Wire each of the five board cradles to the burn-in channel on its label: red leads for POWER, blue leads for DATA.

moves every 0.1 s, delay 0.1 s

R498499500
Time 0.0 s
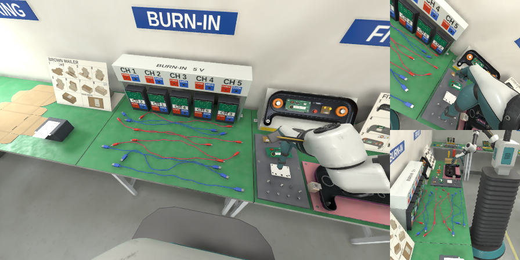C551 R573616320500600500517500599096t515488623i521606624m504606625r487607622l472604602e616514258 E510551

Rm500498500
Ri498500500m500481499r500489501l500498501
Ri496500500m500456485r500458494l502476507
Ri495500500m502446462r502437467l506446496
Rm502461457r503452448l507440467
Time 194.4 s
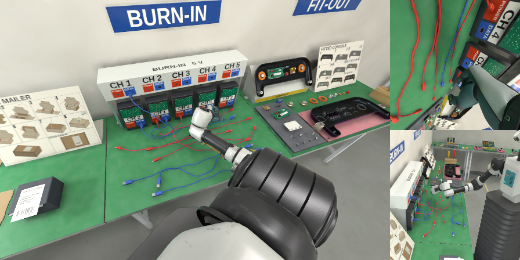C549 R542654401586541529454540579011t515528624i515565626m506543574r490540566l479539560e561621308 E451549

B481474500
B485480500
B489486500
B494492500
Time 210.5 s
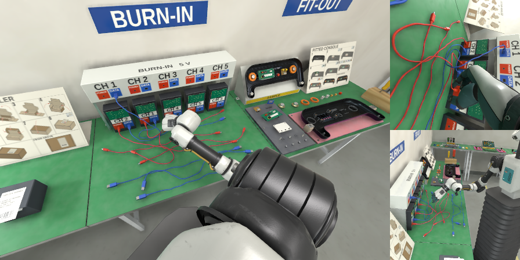C549 R480653383511578562401508508012t515527625i515566625m506544574r490540566l479539560e554628299 E451549

hold
B499498501
B495493505
B490485511
B485478517
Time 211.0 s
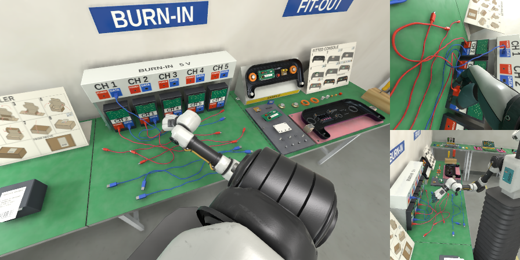C549 R481653383511577562401508508012t515527625i515566625m506544574r490540566l479539560e557628300 E451549

B481472520
B479469522
B479468524
B480469523
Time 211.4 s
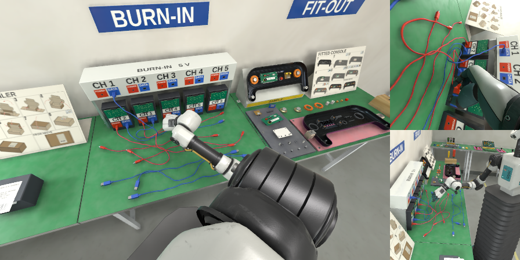C549 R480653384511577562401508508012t515527625i515566625m506544574r490540566l479539560e555628301 E451549

B482472520
B485478516
B490485512
B495492506
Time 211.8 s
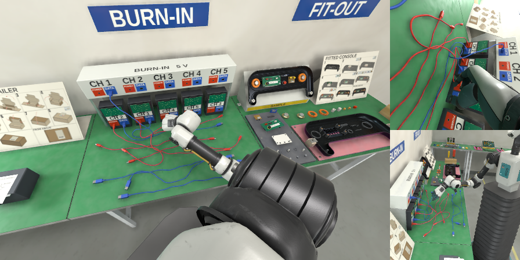C549 R480653383511577562401508508012t515527625i515566625m506544574r490540566l479539560e553628299 E451549

hold
hold
hold
hold
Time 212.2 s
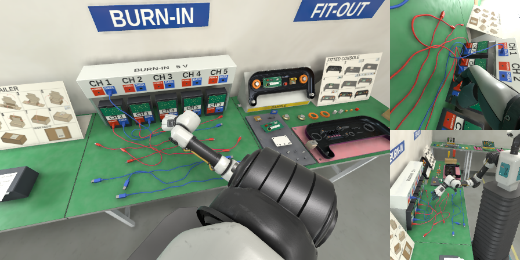C549 R480653383511577562401508508012t515527625i515566625m506544574r490540566l479539560e554628299 E451549

hold
hold
hold
hold
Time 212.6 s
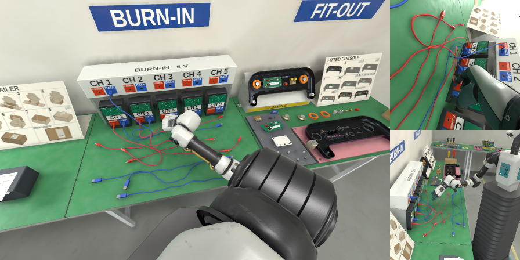C549 R480653383511577562401508508012t515527625i515566625m506544574r490540566l479539560e554628299 E451549

R509498502501502500500
R521497505501505500500
R535496509502508500500
R544495512502511501500
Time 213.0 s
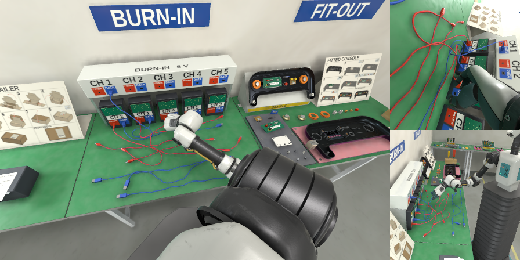C549 R486653385514577562401508512012t515528625i515566625m506544574r490540566l479539560e563624301 E451549

R551496515503514501500
R553496516504516500500
R554498518504517500500
R552499519504517500500
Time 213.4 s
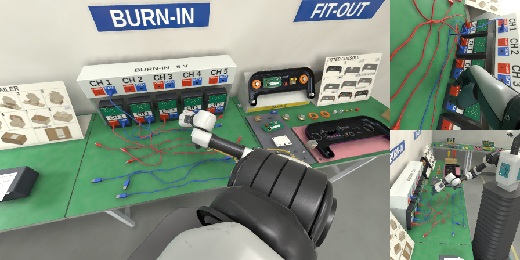C549 R506652391525574562405506531012t515528625i515566625m506544574r490540566l479539560e582606308 E451549

R551501522504517501500
R550503524504517501500
R549508529504517501500
R546512533504516500500
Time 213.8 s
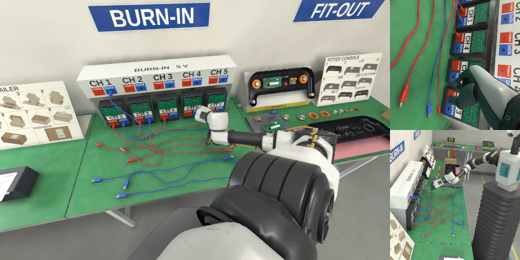C549 R527653400538572559415503552012t515528625i515566625m506544574r490540566l479539560e590589315 E451549

R535516534503513500500
R524519532503509500500
R511519526
R502516518501502500500
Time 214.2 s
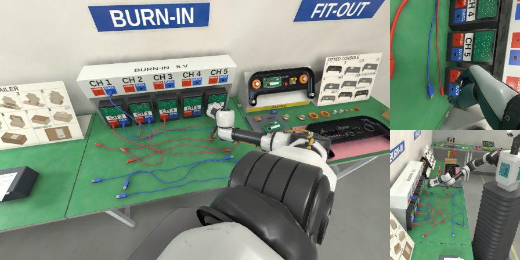C549 R541660413547570555424500565012t515528625i515566625m506544574r490540566l479539560e582603311 E451549

R497509509
R498503503
hold
hold
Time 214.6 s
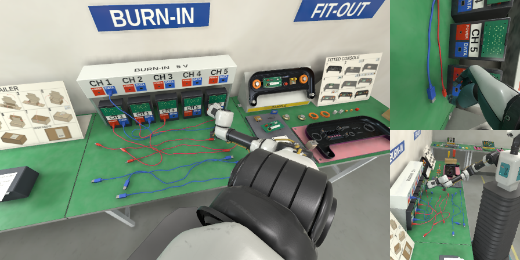C549 R541664417547569554425500566012t515528625i515566625m506544574r490540566l479539560e578607311 E451549

R499498499
hold
hold
R498498499
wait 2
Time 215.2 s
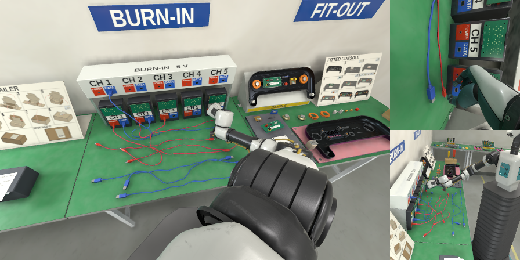C549 R541663417547569554424500566012t515528625i515566625m506544574r490540566l479539560e578607311 E451549

hold
R502502503500501500500
R504507506500503500500
R506511508500504500500
R506512508500504500500
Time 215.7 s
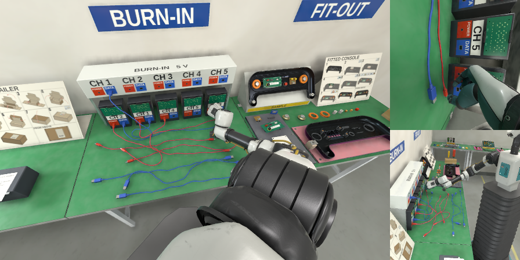C549 R542666419549569553427500568012t515528625i515566625m506544574r490540566l479539560e575610311 E451549

R506512507
R505510505t500505500i500496500
R503508502
R501505501t500505500i500496500
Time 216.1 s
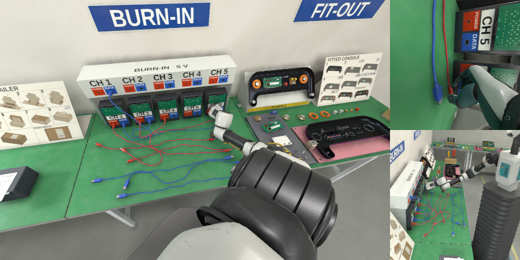C549 R545671421550570552428500569007t515531625i515563625m506544574r490540566l479539560e570613311 E451549

Rt500505500i500496500
Rt500505500i501496500
R500499499t500505500i500496501
Rt500502499i500499500
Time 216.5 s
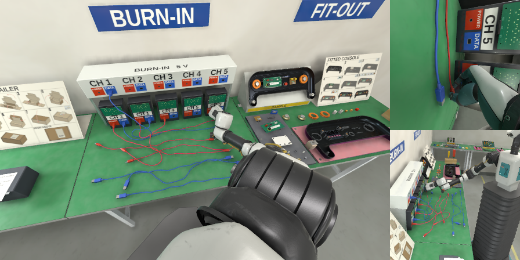C549 R545672422550570552428500569002t515535625i516560626m506544574r490540566l479539560e570614311 E451549

Rt501507497i501494497m500500499r500500499l500500499
Rt501514495i502488495m500500497r500500497l501500497
Rt502517494i503483493
Rt501510497i502489497m500500497r500500497l501501497
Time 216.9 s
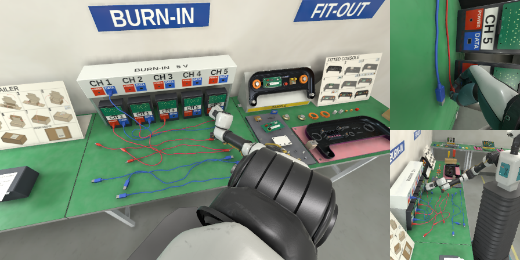C549 R545672422550569552428500569000t515537624i516559625m507544572r490540563l479539557e570614311 E451549

R500495495t502512496i502486495m500500497r500500497
R500488490t502511497i502488496m500500497l500500498
R497478483t502509497i502490497m500500497r500500497l500500498
R492469475500498500500t501506498i501494498m500500497l500500498
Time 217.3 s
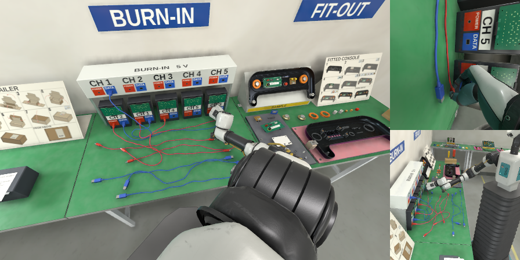C549 R545668418550569552428500569000t515536624i516559625m507544568r491540560l479540555e575611310 E451549

R482464468500496500500m500500497r500501497l500501498
R471461465500493500500t502509497i501492497m500500497l500501498
R460460464500491500500t502511497i501491497m500500497r499501498
R454463465499490500500t502513496i502489496l500501499
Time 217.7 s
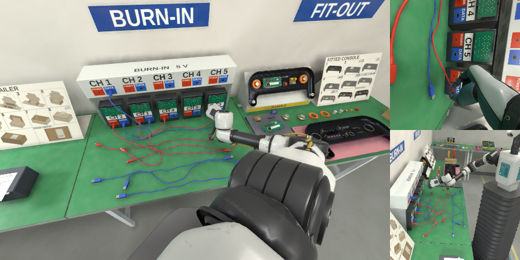C549 R534654406545569556422500563000t515536624i516558625m507544565r490541557l479541552e588595313 E451549

R449467469499489500500t502514495i502488495m500501498r499501499l500501499
R446469472500488499500t502515495i502486495
R445471474500488500500t503514495i502488496r500501499
R443473475500488500500t502508497i501493498r500501499
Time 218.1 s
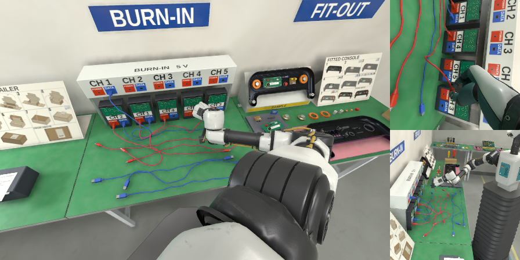C549 R514642394536569562414500550000t515537624i516558625m507545563r490542556l478542551e585600312 E451549

R441475478500487500500t502506498i501494498
R439477480500486500500r500501500
R439478482500486500500m500500501
R440480483500486500500t502508498
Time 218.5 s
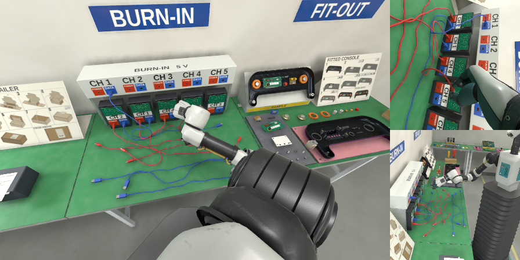C549 R491633387524570567406500534001t515536624i516559625m507545563r490543556l478542551e562623303 E451549

R439481485500487500500t501507498
R438480486500486500500
R438480487500486500500
R439481488500487500500
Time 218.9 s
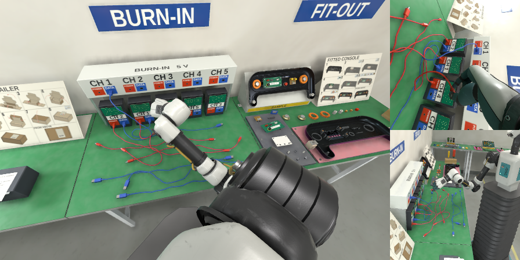C549 R467626381512570571401500516001t515536624i516559625m507545563r490543556l478542551e530632297 E451549

R439481488500487500500
R439480489500488500500
R440479490500488500500
R439479492500488500500
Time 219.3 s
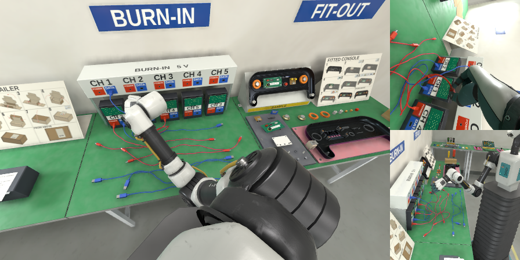C549 R442619377500570572400500500001t515536624i516559625m507545564r490543556l478542551e503628294 E451549

R438480494500488500500t502508498
R438481498500489501500t502510497i501492497
R438484505500490501500t502511497i501490497m500500499
R439488513500492501500t502513496i502488496
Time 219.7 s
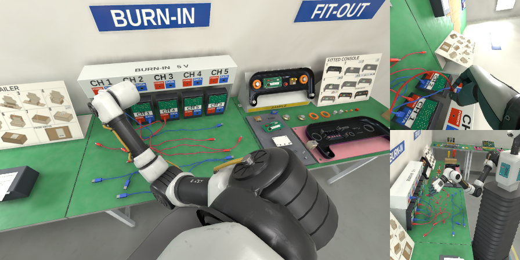C549 R417612377489570571401500485001t515536624i516559625m507545563r490543556l478542551e485617296 E451549

R446495522501495501500t502514495i502486495
R456503529t503516494i503485494
R471509530
R482508526
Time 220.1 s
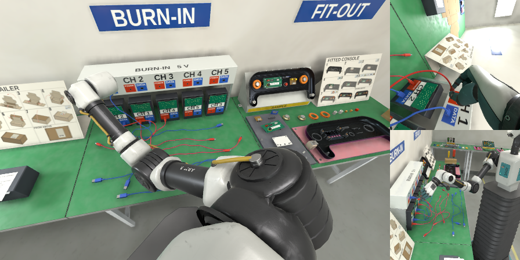C549 R398613387486570570402500480000t515537624i517558625m507545563r490543556l478542551e476604304 E451549

R492505517t502515494
R498502508
R501500501500500500500t502513496i501488496
Rt502508498i500493498
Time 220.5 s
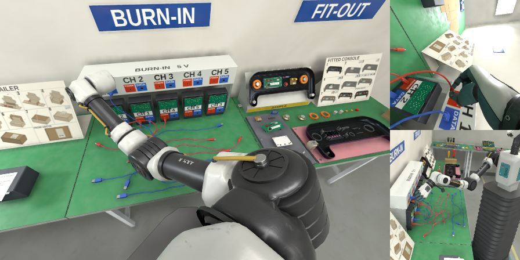C549 R396615392486570570402500480000t515537624i517558625m507545563r490543556l478542551e475601307 E451549

Rt502506498i500494498
hold
Rm500500501
R501498499t501507498i501494498
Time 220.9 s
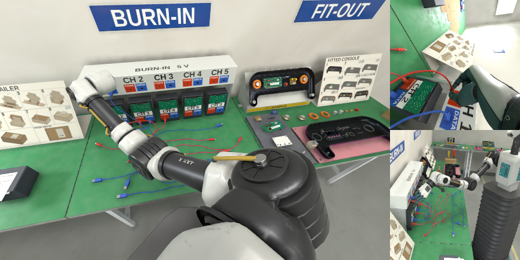C549 R396615392486570570402500480001t516536624i516559625m507545563r490543556l478542551e476601308 E451549

hold
R501498498
hold
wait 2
R501499500501496500500
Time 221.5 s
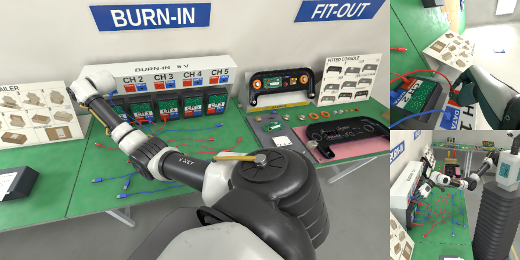C549 R396615392486570570402500480001t515536624i516559625m507545563r490543556l478542551e476601308 E451549

R501499501501493500500
R502499503501491500500
R502498503501492500500
R501499504501494500500
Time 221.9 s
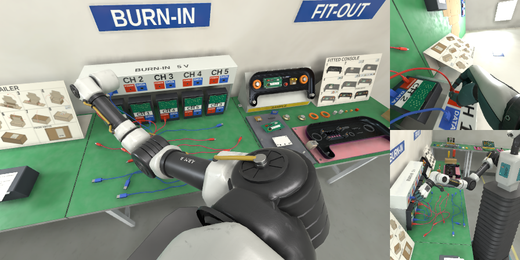C549 R396615393479569569404500471001t515536624i516559625m507545563r490543556l478542551e478601311 E451549

R499498504
R498498505
R498497506
R500498506500499500500
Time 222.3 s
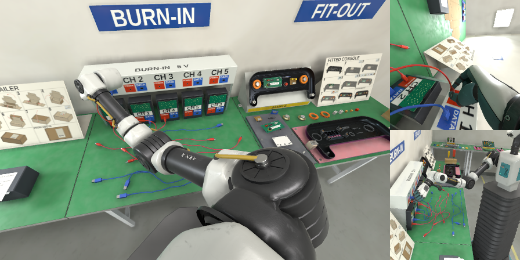C549 R396615395477569569405501468001t515536624i516559625m507545563r490543556l478542551e478598313 E451549

R500497506500498500500
Rt500509498i501492498
R501498504t499510497i501491497
Rt499511496i502488496m500500499
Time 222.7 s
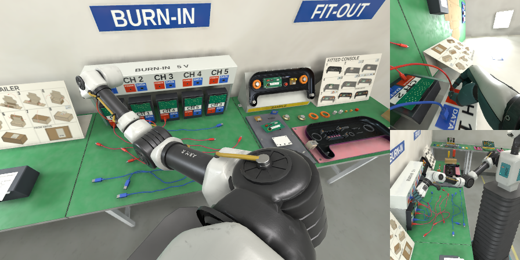C549 R395615397476569568406500466000t517537624i516559625m507545563r490543556l478542551e477597315 E451549

Rt499512496i502486495
Rt499514495i503485494
Ri503484494
R500498503500499500500t500522491i504478490
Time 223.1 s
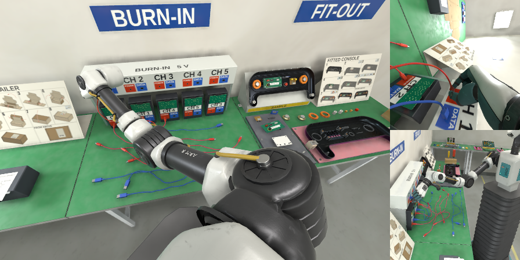C549 R396615397476569568406500466000t517537624i517559625m507545563r490543556l478542551e478597315 E451549

R500497506500498500500t500523490i503476489
R501496508501497500500t500524490
R502496510
R501497511
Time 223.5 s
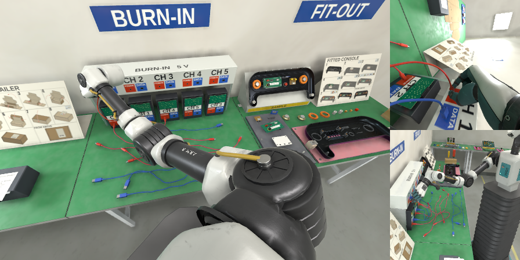C549 R395615399473569567407500463000t518538624i518559625m507545562r490543556l478542551e478595318 E451549

R500497511t498523490i502475488
R500499510
Ri502475489
Rt500524489i502476489
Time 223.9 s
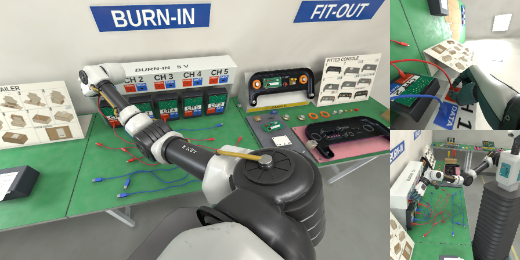C549 R395615400473570567407500462000t518538624i518559625m507545562r490543556l478542551e478593319 E451549

hold
hold
hold
R501498508
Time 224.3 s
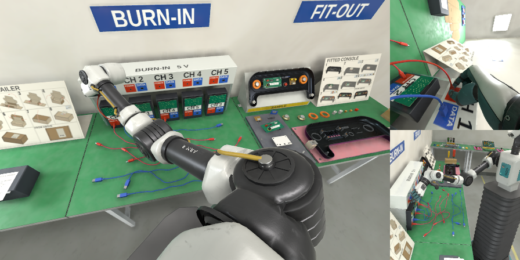C549 R395615400473570567407500462000t519539623i517560625m507545562r490543556l478542551e478593319 E451549

R500498509
hold
R500498509
R500498510
hold
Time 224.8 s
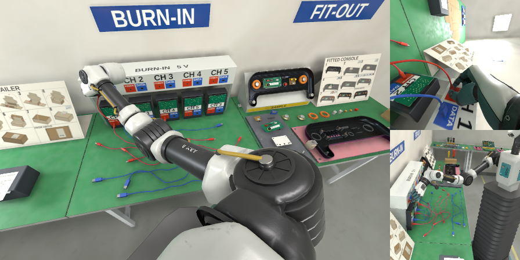C549 R395615400473570566407500462000t519539623i517560625m507545562r490543556l478542551e477593319 E451549

hold
R501498508t499517493i502481492
R501498505t500506498i501493498
R502498503t500499500i501501500
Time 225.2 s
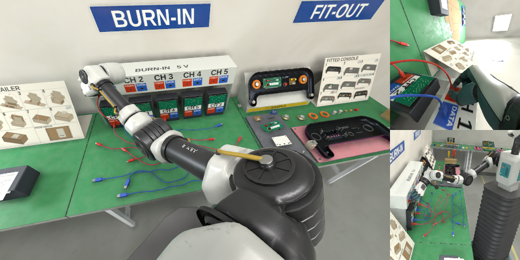C549 R395615400473570567407500462000t519539623i516560625m507545562r490543556l478542551e478593319 E451549

R502498500t500497500i501503500
R503496495t499494500i500504500
R505493487t497490501i499504500m500499505r500498503l501498502
R511487477t497492501i499504500m500498507r500499503l501498505
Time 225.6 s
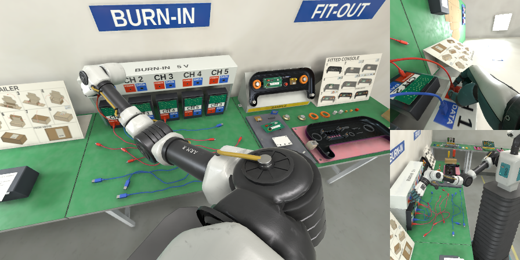C549 R397614399473569567407501463005t519535623i516566625m507545563r490543556l478542551e479596316 E451549

R519484469500501500500t497495501i498502500m499498507r500498506l500499504
R534487467500505500500t498497501i499499500m499500506r500499504l500499503
R547493469500509500500i500498500m500501505l500500502
R556500475500513500500m500500502r500500502
